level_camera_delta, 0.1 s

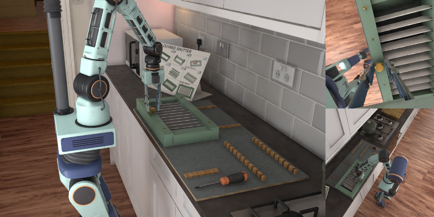R -43 608 1581, 0 100 -1, 94 1 35, 35. Base. Camera 712, 0 36 93, 100 -1 0

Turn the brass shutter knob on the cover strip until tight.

R492500505501500500499 B500500500
